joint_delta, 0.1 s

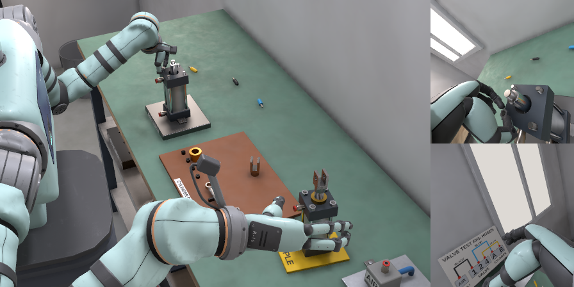R joints -26 77 43 129 70 -52 124, 410 -418 491, 72 57 -39, 63 -77 4, 81, tips 13 -10 103, 18 89 104, 3 90 105. L joints 3 27 23 108 37 -115 84, 359 535 164, 0 0 -100, -42 -91 0, 9, tips 16 -24 90, 16 -53 92, 6 -37 60. Torso joints 426. Base. Camera 161 -938 1066, 18 76 -62, 97 -25 -3

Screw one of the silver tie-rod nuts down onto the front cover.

L500500500500500500500491t501493498i500509498m500500500 B500500500
